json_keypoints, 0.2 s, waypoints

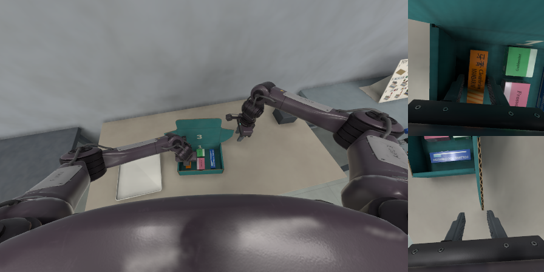R 499 -209 166, 0 7 -100, 100 0 0, 40. L 431 74 22, 20 0 -98, 0 -100 0, 43. Base. Camera 125 -4 790, 52 -3 -85, -5 -100 0
{"right": {"points": [499.3, -218.1, 285.2, 468.9, -209.5, 165.6, 529.1, -209.4, 165.5]}, "left": {"points": [406.7, 74.4, 139.6, 431.2, 42.7, 22.1, 431.2, 105.5, 22.0]}, "base": [0.0, 0.0, 0.000]}

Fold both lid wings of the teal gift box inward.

{"right": {"points": [499.1, -217.9, 285.4, 468.8, -209.5, 165.7, 529.0, -209.4, 165.6]}, "left": {"points": [407.0, 75.0, 181.3, 431.1, 43.1, 63.9, 431.7, 105.9, 63.8]}, "base": [0.0, 0.1, 0.000]}
